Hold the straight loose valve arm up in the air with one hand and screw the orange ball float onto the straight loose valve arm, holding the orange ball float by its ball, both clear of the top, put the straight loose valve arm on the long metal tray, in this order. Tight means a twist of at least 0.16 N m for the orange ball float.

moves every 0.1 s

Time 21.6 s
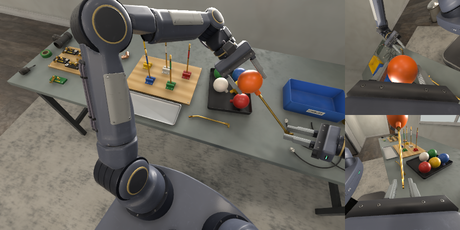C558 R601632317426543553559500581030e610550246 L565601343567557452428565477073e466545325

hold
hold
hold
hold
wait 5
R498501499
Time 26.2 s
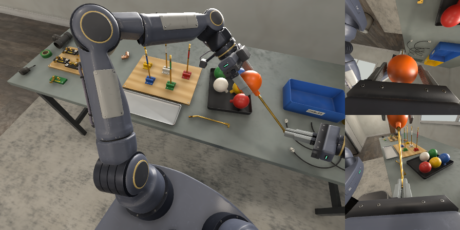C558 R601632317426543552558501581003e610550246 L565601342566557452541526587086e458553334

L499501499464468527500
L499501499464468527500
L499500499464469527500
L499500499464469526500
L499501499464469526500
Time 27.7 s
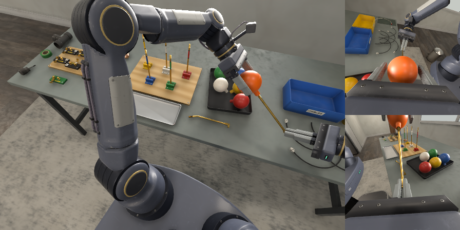C558 R601632317426543552558501581003e610550246 L565601342567557452458475413086e471542321

L499501499463468527500
L499501499464469527460
L499500499464469527460
L500501500467471525460
L499500499480482515500
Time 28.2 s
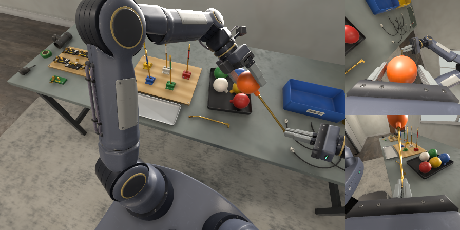C558 R601632317426543552558501581003e610550246 L565601342567557452531420448086e474541319

L499501499493493505500
L499500499499499501460
L499500499500500500490
L499501499500500500490
L499501499500500500490
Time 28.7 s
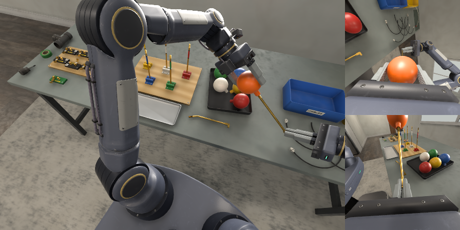C558 R601632317426542552558501582003e610550246 L565601342567557452538419456073e475540318

hold
hold
L499500499515514488500
L499500499531527477500
L499501499536531473500
L499501499536531473500
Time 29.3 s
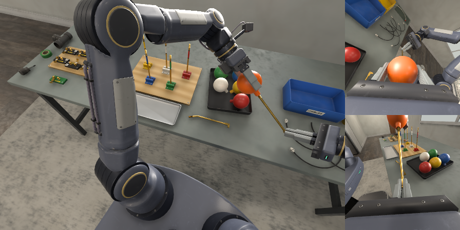C558 R601632317426543552558500582003e610550246 L565601342567557452490443418073e473541320

L499501500536531473500
L499501500536531473500
L499501500536532473500
L499500499535530473500
L499500499536531473500
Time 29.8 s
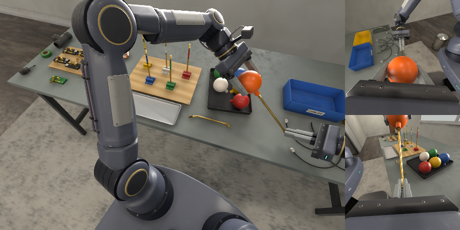C558 R601632317426543552558501581003e610550246 L565601342566557452431521430073e469543323

L499500499537531473500
L499501500537532472500
L499501500536532472500
L500500500536531473500
L500500499536531472500e491508509
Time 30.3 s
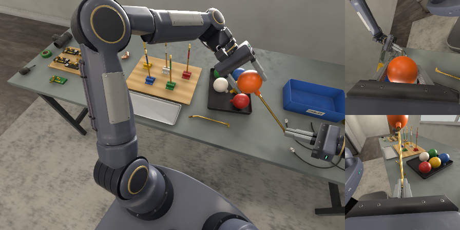C558 R601632317426542553558501581003e610550246 L565601342566558452440579513073e465546327

L499500499535530473500
L499500500536531472500
L499500499537532472500
L500500499536531472500
L500500499535531472500
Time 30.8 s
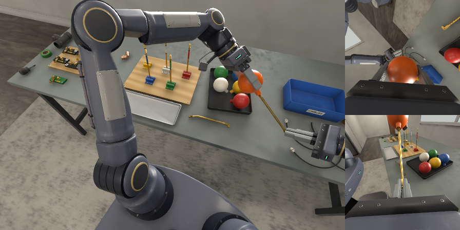C558 R601632317426542553558501581003e610550246 L565601342566558452508558581073e461550331

L499500499537532472500
L499500499536531472500
L499501499536532472500
L499501499537532472500
L499500499536531473500
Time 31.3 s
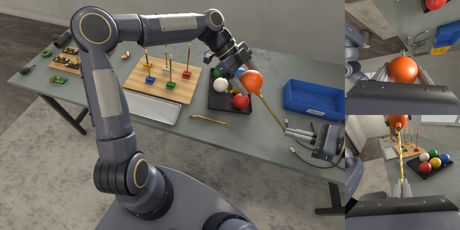C558 R601632317426542552558500582003e610550246 L565601342567557452568479570073e456556337

L499500499535531473500
L500500499536531473500
L499500499536531473500
L499501499536531473500
L499501499536531472500
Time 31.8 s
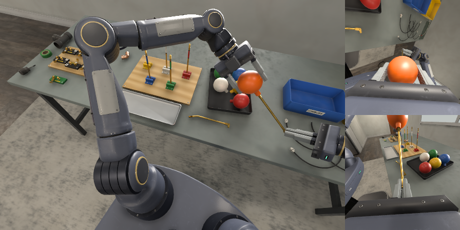C558 R601632317426542552558500582003e610550246 L565601342566557452561421489073e453565343

L499501499534529474513e496525515
L499500500520518484500
L499500500503503497500
L500500499486487510500
L500500498472475520500
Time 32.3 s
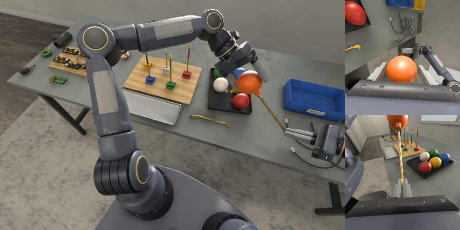C558 R601632317426543552558501581003e610550246 L566601342567557452553419477086e452570346

L499500498465470526500
L499501499464469527500
L499501500464469527500
L499501500464469526500
L499500499464469527500
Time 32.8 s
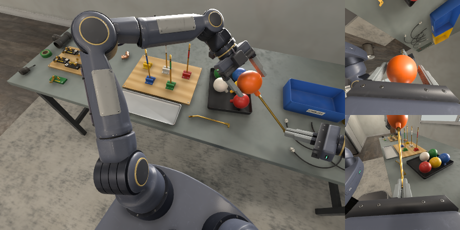C558 R601632317426543552558501581003e610550246 L565601342567557452572466561086e454560339

L499500498464470527500
L499500499463468527500
L499501499464468527500
L499501499464469527500
L499501499464469527500
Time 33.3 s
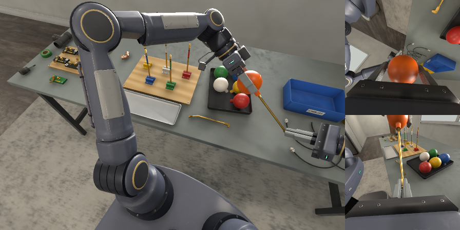C558 R601632317426543552558501581003e610550246 L565601342567557452520548585086e459552333

L499501500464469527500
L499501499464469527500
L499501499463468527500
L499501499464469527500
L499500499463469527500
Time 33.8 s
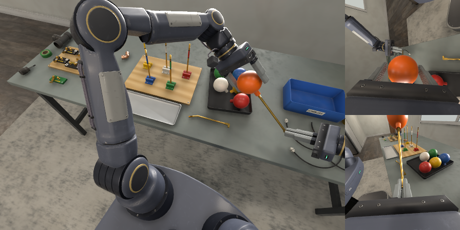C558 R601632317426543552558501581003e610550246 L565601342567557452448582525086e463548328

L500500499464469526500
L499501499464468527500
L499501499463468528500
L499501499463468527500
L499500500465469526500
